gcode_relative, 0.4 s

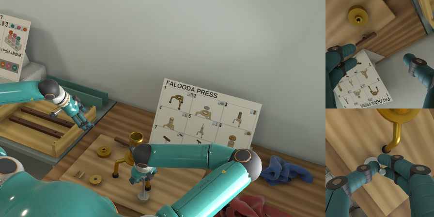R 390 -39 132, 40 22 -89, 83 -51 25, 0, tips 0 -9 145, 12 5 145, -12 11 147. L 510 276 204, 54 -20 -81, 64 73 25, 70, tips 0 44 145, 12 -43 147, -12 -43 147. Base. Camera -485 -483 1160, 74 32 -59, 43 -90 4

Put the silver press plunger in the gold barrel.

T1 G91 G1 X3.1 Y-3.7 Z70.7
T1 M100 (thumb) 0.0 2.8 -0.6
T1 M100 (index) 0.0 -1.2 0.0
T1 M100 (middle) 0.0 -1.2 -0.1
T2 G91 G1 X-0.2 Y0.3 Z-0.4 A0.0 B0.1 C0.0 S70.0
